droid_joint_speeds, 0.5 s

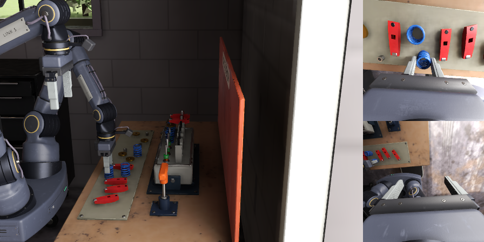R joints -114 15 -117 71 -8 114 -7, 309 -276 437, 0 0 -100, 0 -100 0, 110. L joints -18 21 -3 129 -30 39 41, 327 147 41, 0 0 -100, -1 -100 0, 38. Torso joints 587. Base. Camera 672 -1368 738, -4 95 -32, 100 4 -1

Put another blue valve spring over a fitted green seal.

[0.00, 0.00, 0.00, 0.00, 0.00, 0.00, 0.00, 0.00, -0.01, -0.08, 0.03, -0.03, 0.05, 0.10, -0.04, 0.76, 0.000, 0.000, 0.000, 0.000]
